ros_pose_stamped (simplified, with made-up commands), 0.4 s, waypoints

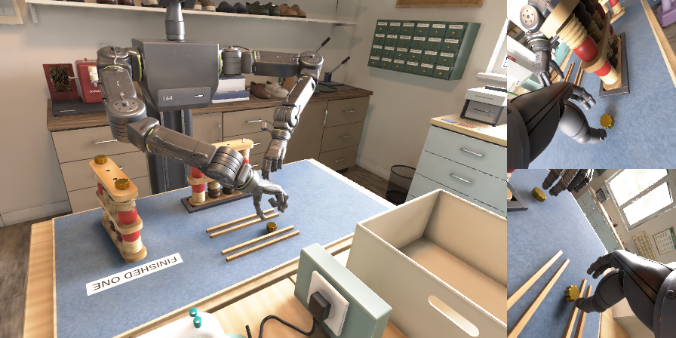R 632 57 67, 26 17 -95, -1 98 17, 45, tips 13 10 104, 20 68 106, 5 68 105, -8 34 56, -18 33 50. L 435 180 67, 0 0 -100, -59 80 0, 45, tips 12 -11 104, 20 -68 105, 5 -68 105, -9 -34 55, -18 -33 50. Base. Camera 1161 -347 526, -75 48 -45, 51 86 5
right_pose: {position: {x: 0.6319, y: 0.0567, z: 0.0670}, orientation: {x: 0.008, y: 0.988, z: 0.087, w: 0.129}}
right_gripper: {position: 0.0451}
right_thumb: {thumb_x: 0.0130, thumb_y: 0.0104, thumb_z: 0.1044}
right_index: {index_x: 0.0199, index_y: 0.0681, index_z: 0.1057}
right_middle: {middle_x: 0.0050, middle_y: 0.0682, middle_z: 0.1051}
right_ring: {ring_x: -0.0080, ring_y: 0.0338, ring_z: 0.0559}
right_little: {little_x: -0.0179, little_y: 0.0331, little_z: 0.0501}
left_pose: {position: {x: 0.4351, y: 0.1800, z: 0.0666}, orientation: {x: -0.312, y: 0.950, z: 0.000, w: 0.002}}
left_gripper: {position: 0.0446}
left_thumb: {thumb_x: 0.0121, thumb_y: -0.0108, thumb_z: 0.1044}
left_index: {index_x: 0.0197, index_y: -0.0682, index_z: 0.1054}
left_middle: {middle_x: 0.0051, middle_y: -0.0678, middle_z: 0.1049}
left_ring: {ring_x: -0.0086, ring_y: -0.0340, ring_z: 0.0552}
left_little: {little_x: -0.0181, little_y: -0.0328, little_z: 0.0504}
base: {forward: 0.0000, left: 0.0000, turn_left: 0.000}

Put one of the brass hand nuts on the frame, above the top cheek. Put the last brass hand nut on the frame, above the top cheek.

right_pose: {position: {x: 0.6314, y: 0.0541, z: 0.0671}, orientation: {x: 0.008, y: 0.988, z: 0.087, w: 0.129}}
right_gripper: {position: 0.0454}
right_thumb: {thumb_x: 0.0131, thumb_y: 0.0101, thumb_z: 0.1044}
right_middle: {middle_x: 0.0050, middle_y: 0.0683, middle_z: 0.1050}
right_ring: {ring_x: -0.0080, ring_y: 0.0338, ring_z: 0.0560}
right_little: {little_x: -0.0177, little_y: 0.0332, little_z: 0.0501}
left_pose: {position: {x: 0.4354, y: 0.1781, z: 0.0669}, orientation: {x: -0.312, y: 0.950, z: 0.000, w: 0.002}}
left_thumb: {thumb_x: 0.0122, thumb_y: -0.0106, thumb_z: 0.1044}
left_index: {index_x: 0.0198, index_y: -0.0684, index_z: 0.1054}
left_middle: {middle_x: 0.0051, middle_y: -0.0679, middle_z: 0.1049}
left_ring: {ring_x: -0.0087, ring_y: -0.0341, ring_z: 0.0549}
left_little: {little_x: -0.0179, little_y: -0.0329, little_z: 0.0505}
base: {forward: 0.0001, left: 0.0001, turn_left: 0.000}
